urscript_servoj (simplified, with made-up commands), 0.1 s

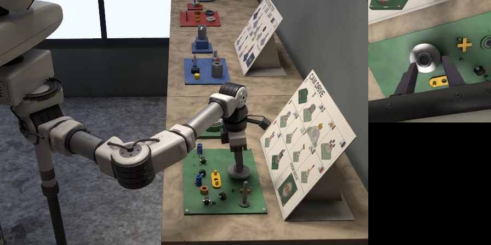R joints 30 91 -81 97 -93 93 51, 768 173 948, 11 6 -99, 26 -96 -2, 47. Torso joints 622. Base. Camera 924 -1001 1734, -23 84 -49, 97 26 -1
servoj([0.5300, 1.5857, -1.4153, 1.6861, -1.6205, 1.6255, 0.8879])
rq_move(147)
set_torso([0.622])
set_base([0.000, 0.000, 0.0000])

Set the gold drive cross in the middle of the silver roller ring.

servoj([0.5769, 1.5901, -1.4245, 1.6095, -1.6004, 1.6490, 0.8500])
rq_move(158)
